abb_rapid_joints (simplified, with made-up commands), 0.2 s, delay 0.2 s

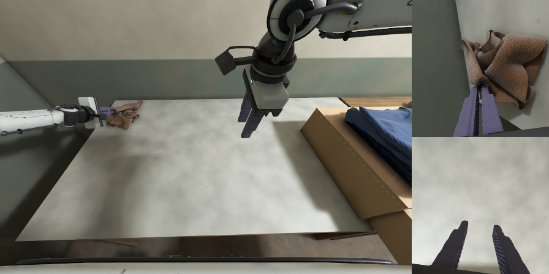R joints 125 32 -109 110 -71 78 -20, 433 -111 1056, 17 1 -99, 98 4 17, 45. L joints 91 49 -133 56 7 -2 21, 735 500 880, 84 5 -55, -54 -3 -84, 6. Torso joints 366. Base. Head 0 49. Camera 148 0 1333, 66 0 -75, 0 -100 0
T_ROB_R: MoveAbsJ [125.5,32.2,-108.8,110.2,-70.8,78.3,-19.5], v10, fine, tool0;
T_ROB_R: g_MoveTo 44.9;
T_ROB_L: MoveAbsJ [90.8,48.8,-132.9,56.4,7.1,-2.1,21.1], v10, fine, tool0;
T_ROB_L: g_MoveTo 6.1;
Set_torso [366.4];
Set_base [0.0,0.0,0.0];
Set_head [0.0,48.7];

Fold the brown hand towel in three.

T_ROB_L: MoveAbsJ [104.1,48.9,-146.0,64.6,11.8,-3.4,22.9], v300, fine, tool0;
T_ROB_L: g_MoveTo 7.2;
Set_base [-0.2,0.0,0.0];
